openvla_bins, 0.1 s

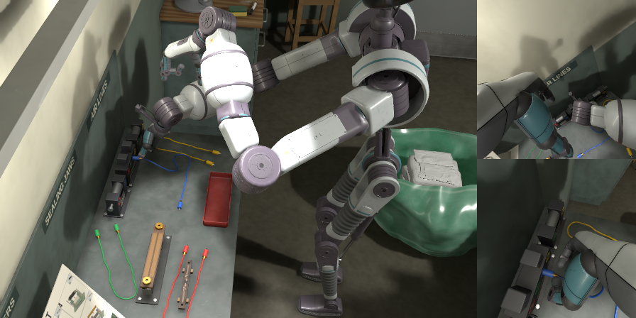R -366 -9 2018, -47 85 21, 4 -22 97, 11, tips 24 36 134, 26 81 135, 9 54 93. L -183 -258 1699, -5 73 68, 99 14 -7, 69, tips 22 6 153, 22 -114 154, 9 -55 93. Base. Camera 1464, 5 -73 -68

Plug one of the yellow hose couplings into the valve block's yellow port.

136 117 130 130 124 124 24 128 128 128 128 128 128 128 128 128 128 128 128 128 128 128 120 128 125 128 128 131 127 128 128 128 128 128 128
